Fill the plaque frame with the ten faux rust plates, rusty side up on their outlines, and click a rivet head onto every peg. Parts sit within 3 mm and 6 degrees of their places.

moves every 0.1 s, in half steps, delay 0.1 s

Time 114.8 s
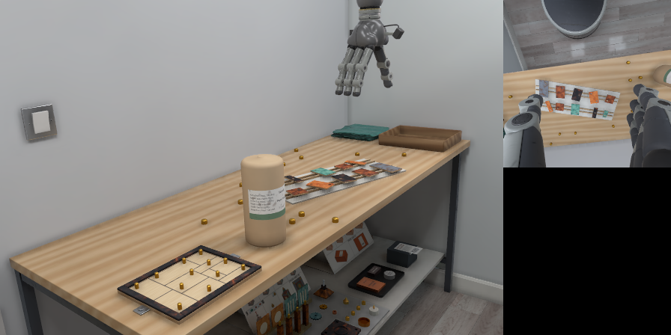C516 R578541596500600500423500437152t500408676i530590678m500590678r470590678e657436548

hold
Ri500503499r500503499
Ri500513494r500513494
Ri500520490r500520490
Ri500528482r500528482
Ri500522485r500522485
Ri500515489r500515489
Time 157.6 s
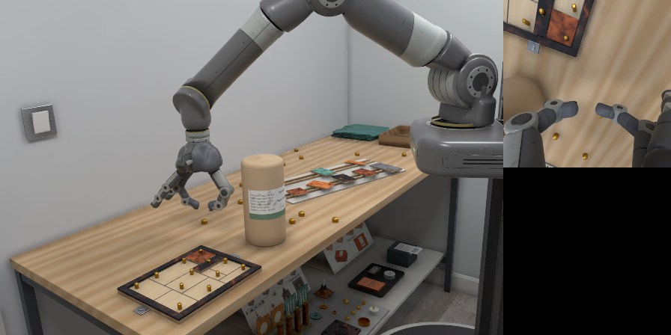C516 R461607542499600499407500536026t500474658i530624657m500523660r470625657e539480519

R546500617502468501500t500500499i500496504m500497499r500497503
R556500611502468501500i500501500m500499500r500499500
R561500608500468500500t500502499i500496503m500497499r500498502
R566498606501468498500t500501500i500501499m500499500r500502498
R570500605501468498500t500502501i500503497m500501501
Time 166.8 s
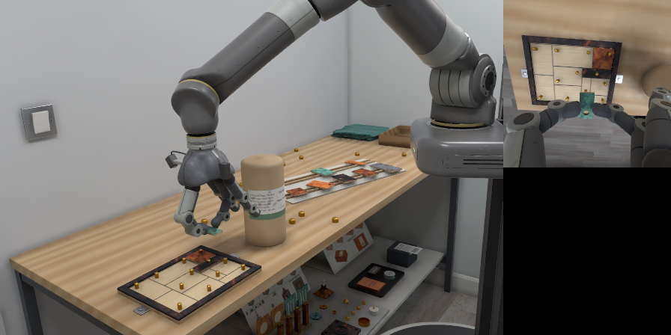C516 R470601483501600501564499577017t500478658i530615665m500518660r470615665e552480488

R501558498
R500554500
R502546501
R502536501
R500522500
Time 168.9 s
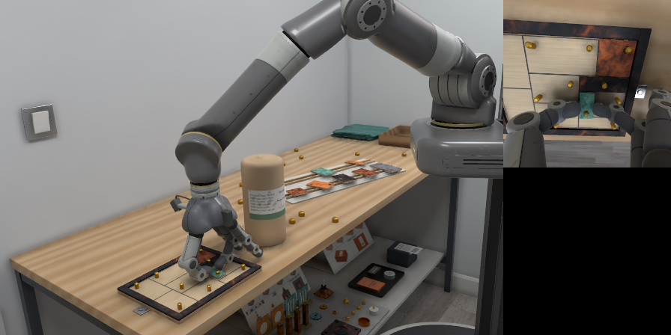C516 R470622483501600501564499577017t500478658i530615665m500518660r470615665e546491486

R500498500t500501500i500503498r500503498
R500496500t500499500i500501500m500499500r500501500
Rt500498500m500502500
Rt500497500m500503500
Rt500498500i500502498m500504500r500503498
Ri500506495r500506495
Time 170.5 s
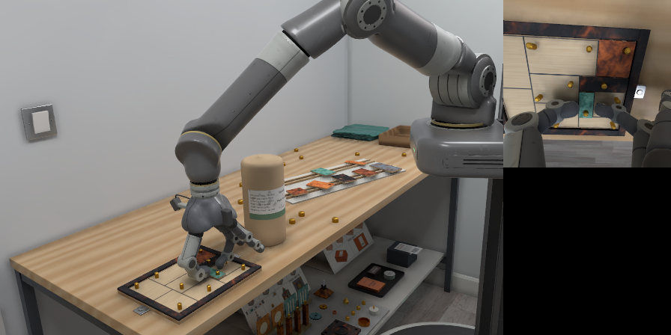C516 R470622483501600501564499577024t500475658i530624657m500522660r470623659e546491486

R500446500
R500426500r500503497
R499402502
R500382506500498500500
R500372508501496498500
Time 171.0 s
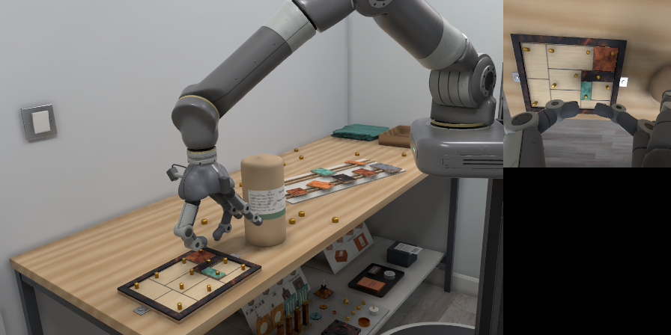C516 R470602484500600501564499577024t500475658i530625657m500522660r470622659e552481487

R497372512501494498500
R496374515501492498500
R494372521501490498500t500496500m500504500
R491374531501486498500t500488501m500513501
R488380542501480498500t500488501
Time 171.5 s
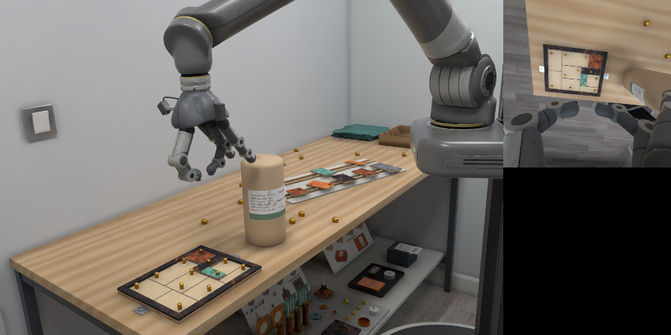C516 R469563489501600501557499582031t500472658i530625657m500526660r470622659e562465497

R482396564501470498500
R478416585501460498500
R476452608499448498500t500498500
R478482623498440499500
R493498627498434499500
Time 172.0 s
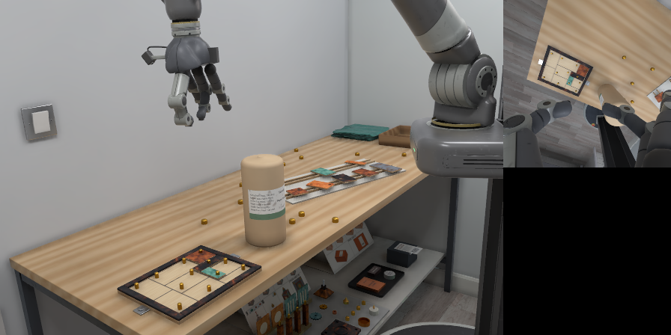C516 R464545510501600501523499597048t500463658i530625657m500535661r470622659e561460508

R511500624500432500500
R528498616500432500500
R540500609500430500500
R554500602500430500500
R566500597501430498500
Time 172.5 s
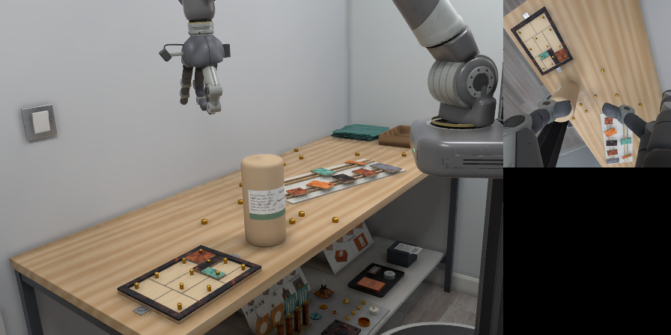C516 R470545543500600500459500591049t500463659i530625657m500535661r470622659e563454525

R576498592501432498500
R583500590500432500500
R587500589500430500500
R587498591501430498500
R585500588501430498500
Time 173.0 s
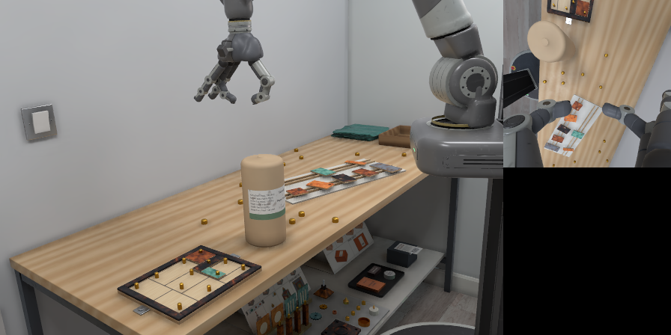C516 R494545571499600500408499540049t500463659i530625657m500535661r470622659e582444538

R586502586501432498500
R586506586501432498500
R581518583501434498500
R565546570501446498500
R549570553501458498500
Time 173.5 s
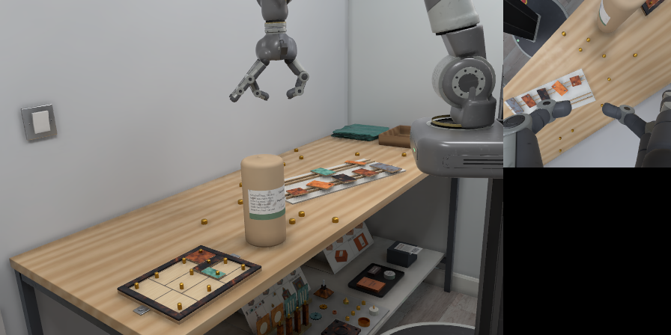C516 R515548592499600500401499483049t500463659i530625657m500535661r470622659e592441543

R535584537501470498500
R524584525500480500500
R518584517502486501500e461514512
R515582513502490501500
R510578509500492500500
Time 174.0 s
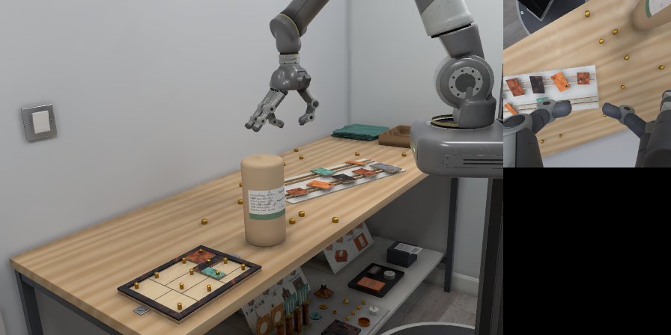C516 R523571600500600500408500461049t500463659i530625657m500535661r470622659e585444548

R508574508500494500500
R507572506
R505568504502496501500
R503566503
R503564503
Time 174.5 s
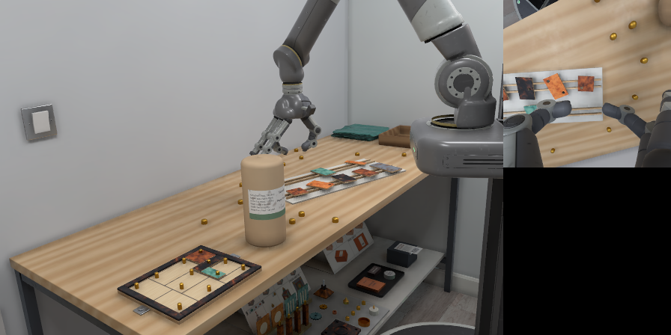C516 R525591602501600500410501456049t500463659i530625657m500535661r470622659e574450554

R502562501499498502500
R502560501
R501558502
R502554501
R500546500
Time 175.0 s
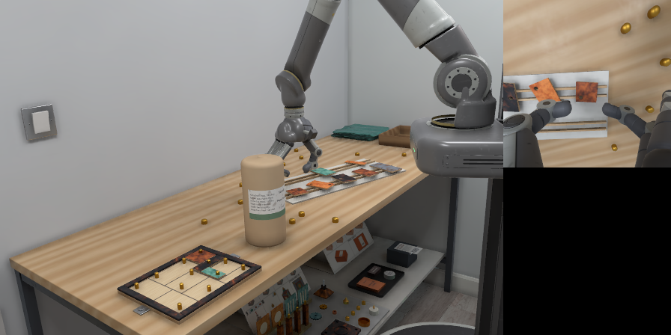C516 R525608603500600499410500455049t500463659i530625657m500535661r470622659e565457561

R500536500
R500520500
hold
hold
hold
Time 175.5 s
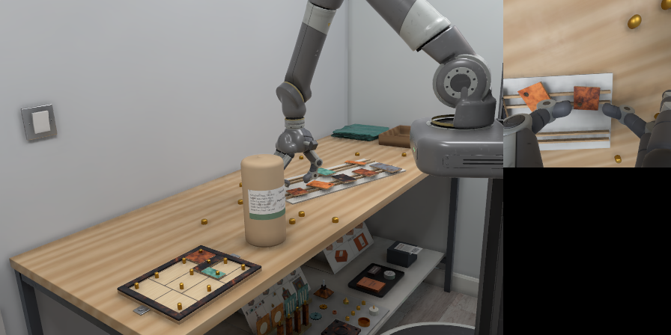C516 R525615603500600500410500455049t500463659i530625657m500535661r470622659e560462565

R500506500
R500512500502498501500
R500518500
R500520500502500501500
R500518500
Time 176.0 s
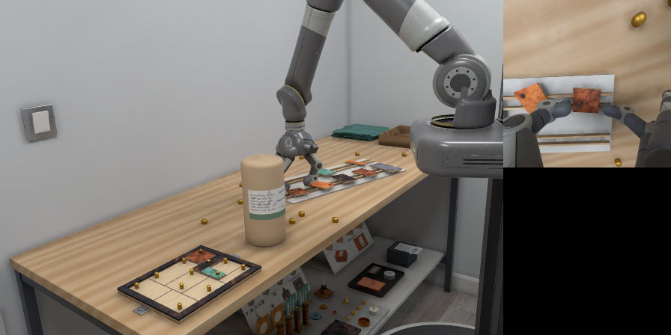C516 R525618603500600501411500455049t500463659i530625657m500535661r470622659e559463566

R500514500
R500508500
R500506500
hold
hold
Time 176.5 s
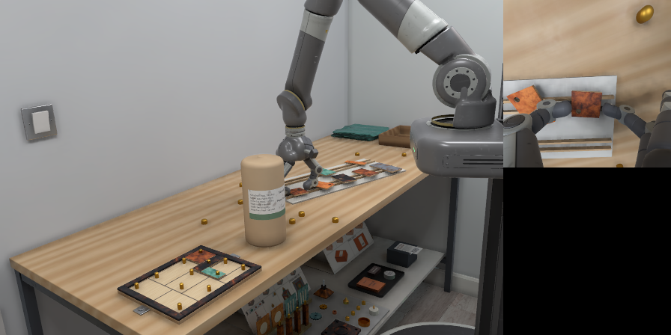C516 R525621603500600501411500455049t500463659i530625657m500535661r470622659e558465567

Rt500504499m500496499r500502498
Rt500505499m500495499
R502502501
Rt500503500m500495500r500503497
R500500500m500498500
Rt500503499i500496503m500498499r500501499
Ri500495504r500500499
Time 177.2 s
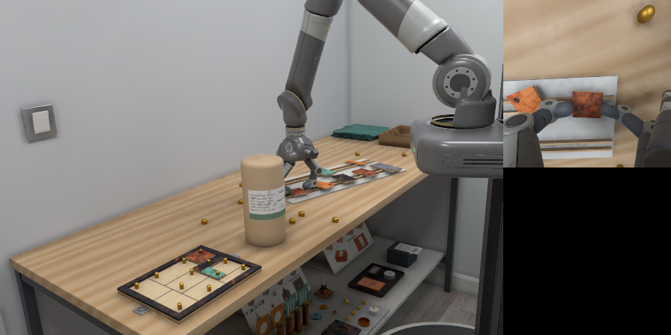C516 R525621603500600501411500455042t500466658i530625657m500531661r470621660e558465567

Ri500494505r500499500
Ri500495504
hold
hold
Ri500497502m500496499r500504497
R500498500i500496503r500503497
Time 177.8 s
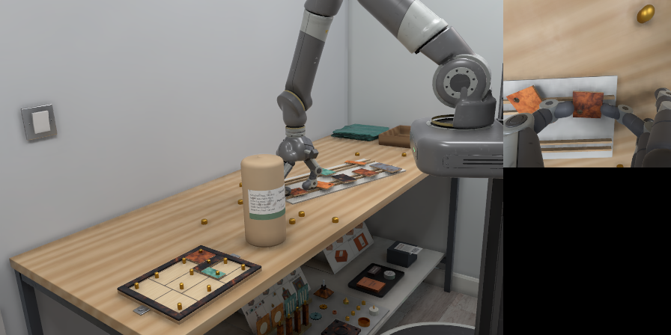C516 R525621603500600501411500455042t500467658i530617663m500532660r470614666e558465567

R500496500i500495504r500503498
R500494500i500496503r500501499
R500490500i500497502r500496502
R500484500i500498501r500497502
R501470498r500496503
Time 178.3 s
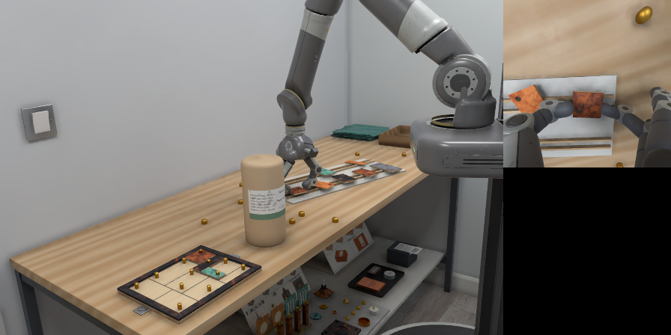C516 R525620603500600501411500455042t500467658i530611667m500532660r470616664e558464567

R500454500r500496503e522474475
R499430498e533462464
R495406495e548452455
R489388489500498500500e558448450
R480380482
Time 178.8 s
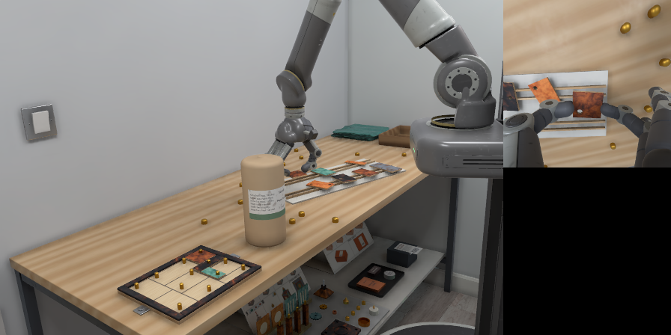C516 R525604602499600501411500455042t500467658i530610668m500532660r470610668e566455559

R469382469499496498500
R455394454499494498500
R435422436501492498500
R420454422501490498500
R410480413499490498500
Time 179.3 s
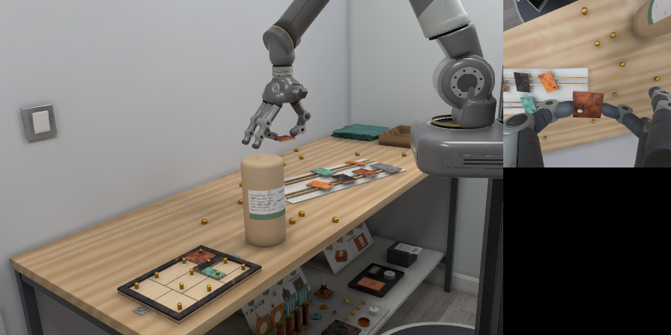C516 R514575591499600501413500451042t500467658i530610668m500532660r470610668e580446547

R409496408498488499500
R410500406498488499500
R410500406500488500500
R409500408499488502500
R412502407499488502500
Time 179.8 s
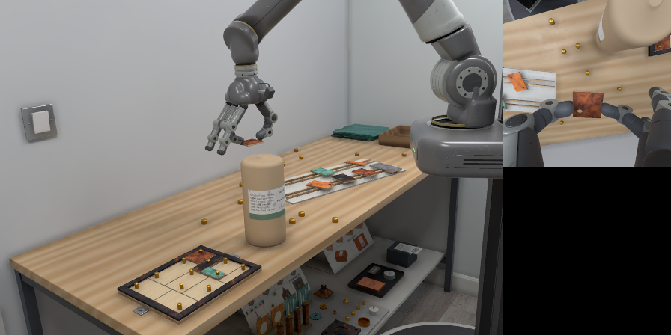C516 R490572566500600501419501441042t500467658i530610668m500532660r470610668e569450540

R419500403499488502500
R430500395499488502500e459530460
R447500385498488501500
R463500380498488501500
R486498378499488502500
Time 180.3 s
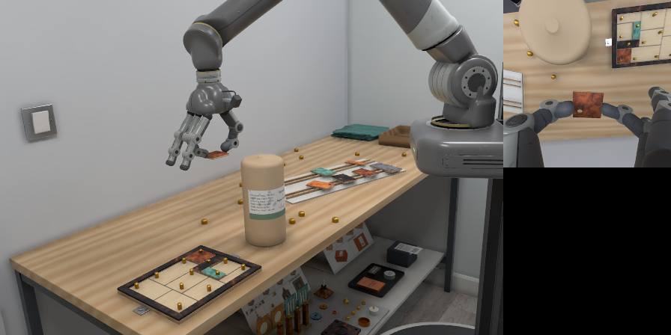C516 R469572538500600500426501433042t500467658i530610668m500532660r470610668e557459530

R506500375500488500500
R521510379500490500500
R531524390499492502500
R529546412498494501500
R523564434498494499500
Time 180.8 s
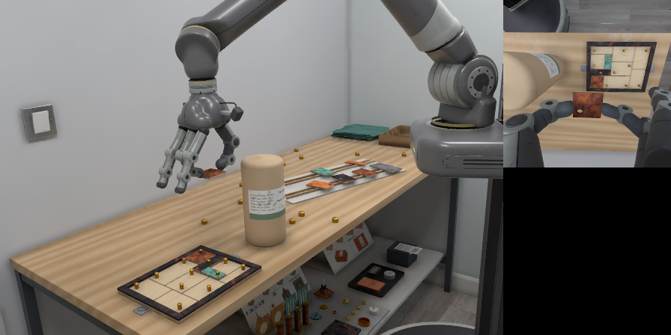C516 R471575505500600501433501426042t500467658i530610668m500532660r470610668e558460518

R515578454
R511578470500498500500
R508574479499498502500
R506572487e476528481
R505568491e478530483
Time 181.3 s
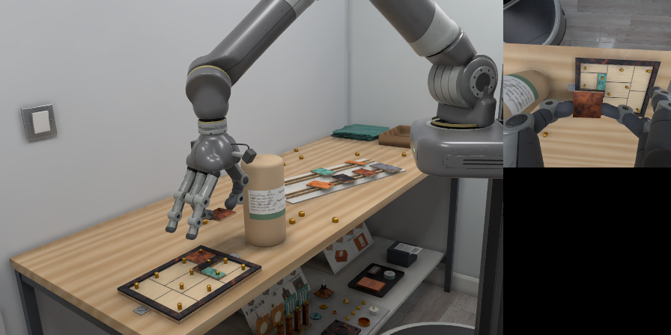C516 R475595492500600501436501423042t500467658i530610668m500532660r470610668e552467512

R502564492e476530489
R501560496e476530491
R501556498e477530492
R501550498e481526495
R500538500e484520498
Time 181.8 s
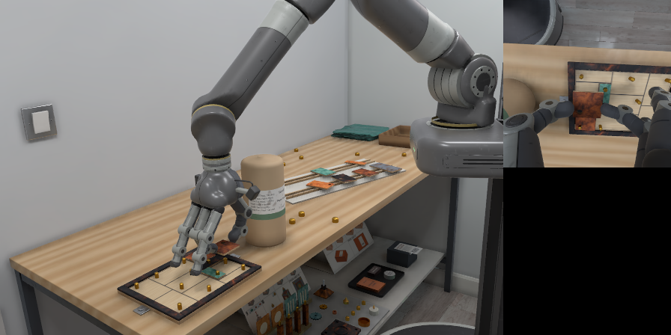C516 R476613490500600500436500423042t500467658i530610668m500532660r470610668e545476508

R501520502e492510498
hold
hold
hold
R502504501498498499500
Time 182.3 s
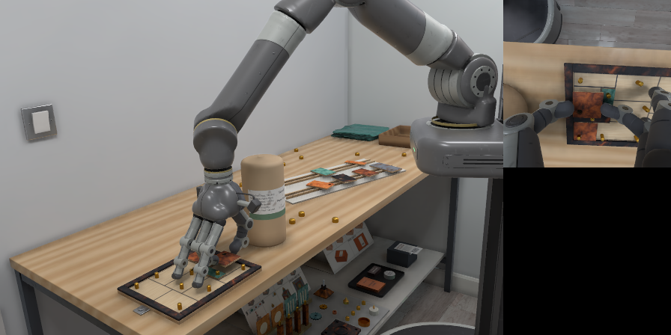C516 R476618490500600500436500423042t500467658i530610668m500532660r470610668e543478508

R502508501
R502510501498500501500
R502510501
R499510502500500500500
R500510500
